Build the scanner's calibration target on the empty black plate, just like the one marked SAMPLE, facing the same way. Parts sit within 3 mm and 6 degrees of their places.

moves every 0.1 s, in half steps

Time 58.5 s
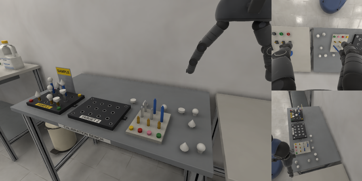C526 R559530342501600500409501542152t500408677i515590678m485590678e572417233

R496498498
R490496504e508508508
R482496516e514514520
R471498530e519520538
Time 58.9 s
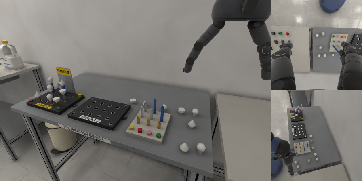C526 R557530344501600500409501542152t500408677i515590678m485590678e573418235

R459498541e523526554
R457498543e525530556
R461498539e525532552
R470496527e521528540
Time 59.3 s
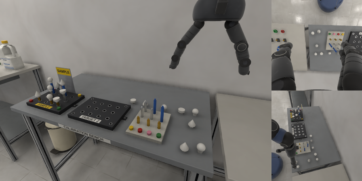C526 R549530354501600500409501542152t500408677i515590678m485590678e577423246

R478496518e516522528
R486498510e512518518
R490498506e510514512
hold
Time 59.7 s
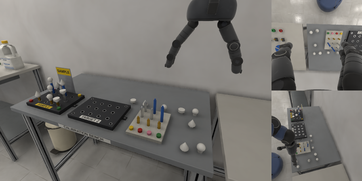C526 R546530356501600500409501542152t500408677i515590678m485590678e579426251

hold
R496498500
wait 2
R494496498
R492494498
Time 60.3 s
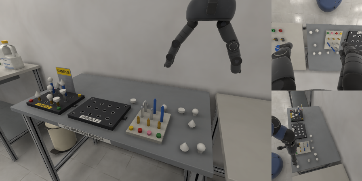C526 R546530356501600500409501542152t500408677i515590678m485590678e579426251

hold
hold
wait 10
R496514500500494500500t500508500i500492500m500492500
R492532500500486500500t500512500i500488500m500488500
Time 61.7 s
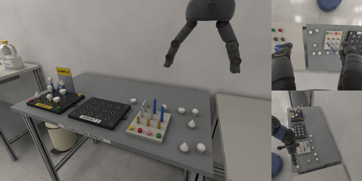C526 R546531356500600500408500540152t500410677i515588679m485588679e579426252

R484548504500476500500t500511500i500489500m500489500
R474558508500470500500t500509499i500490499m500490499e517526530
R466560509502468500500t500507500i500489500m500489500e523536538
R460556511502466500500t500506500i500489500m500489500e527544544
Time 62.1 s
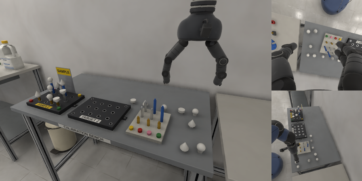C526 R541544358501600500402501520125t500424677i515572678m485572678e582431258

R456552513502464500500t500506500i500488500m500488500e527550550
R454550515502464500500t500507500i500489500m500489500e529560557
R454550515500466500500t500507500i500489500m500489500e531566557
R456552513500468502500t500508500i500488500m500488500e529570557
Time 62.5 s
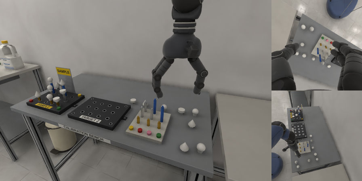C526 R532555362501600500400501493104t500432677i515558678m485558678e587442271

R460558511500466502500t500509500i500488500m500488500e529572555
R466560509502466500500t500509500i500488495m500488495e529576553
R474562508502466500500t500509500i500488489m500488489e527576546
R478566506500466502500t500509500i500487483m500487483e525576542
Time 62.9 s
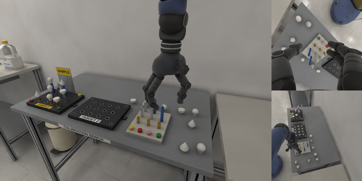C526 R525569364501600500406501467077t500443677i515542673m485542673e592457282

R480566504500466500500t500509499i500489487m500489487e523574538
R484568504502466500500t500511492i500490493m500490493e519572534
R486568504502466500500t500512487i500490498m500490498e520568528
R490568502502466500500t500512483i500489499m500489499e520568524
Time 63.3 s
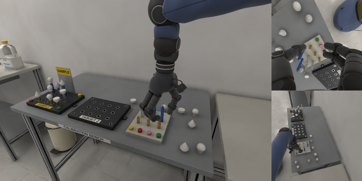C526 R522585365500600500418500443048t500457670i515528660m485528660e595472291

R492566500502466500500t500511489i500494500m500494500e516564522
R494564498502468500500t500509495i500495500m500495500e514552514
R496550496502476502500t500507499e510530504
R498532496502482502500t500506500e506514498
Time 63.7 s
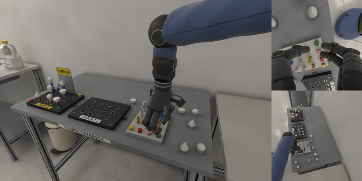C526 R521599365499600500433500426028t500470659i515521660m485521660e597482295

R500514498t500505500
hold
Rt500505498i500497498m500497498
Rt500501500i500499500m500499500
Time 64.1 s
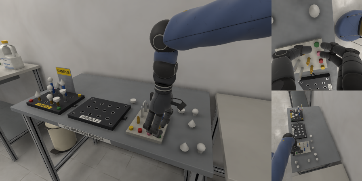C526 R521601365499600501436500423022t500475658i515519660m485519660e598482295

Rt500504499i500497499m500497499
Rt500502501i500502501m500502501
hold
hold
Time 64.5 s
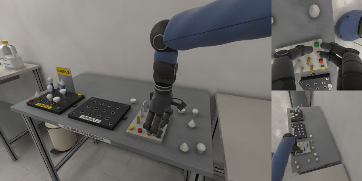C526 R521601365499600501436500423018t500478659i515519660m485519660e598483294

hold
hold
R498484498
R498470498
R496452498
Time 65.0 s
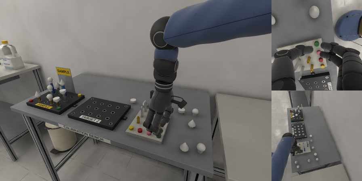C526 R521598365499600501436500423019t500478659i515520660m485520660e598480293

R496440500
R496438500
R498448500
R498464500
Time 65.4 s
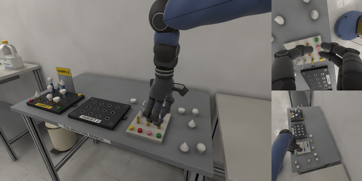C526 R521586365499600501436500423019t500478659i515520660m485520660e596472290

R498478500
hold
hold
hold
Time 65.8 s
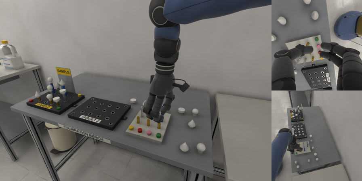C526 R521584365499600501436500423019t500478659i515520660m485520660e596471289

R498496498
hold
R500498498 B500501500
R500498498
R500498496 B500502500
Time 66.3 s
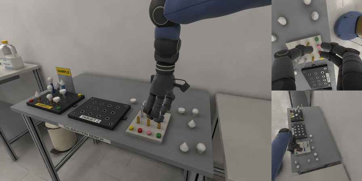C526 R522584365499600501436500423019t500478659i515520660m485520660e596471289

B501503500
R502496496 B501503500
R504498496 B500503500
R504498494 B500504500
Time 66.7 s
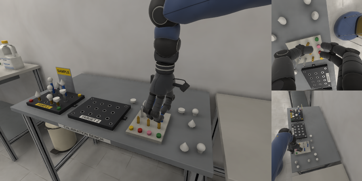C526 R521584365499600501436500423019t500478659i515520660m485520660e595470289

R504496494 B501504500
R504496494 B501504500
R506498494 B501505500
R506498492 B501506500
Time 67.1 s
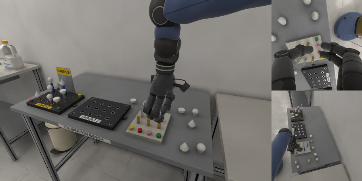C526 R522584365499600501436500423019t500478659i515520660m485520660e595470288

R506498492 B501506500
R506498492 B501506500
R508498490 B501507500
R510498490 B502507500
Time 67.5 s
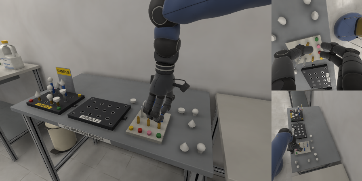C526 R521584365499600501436500423019t500478659i515520660m485520660e594470287

R510496490 B502508500
R510498490 B501508500
R510498490 B501508500
R512496488 B502509500
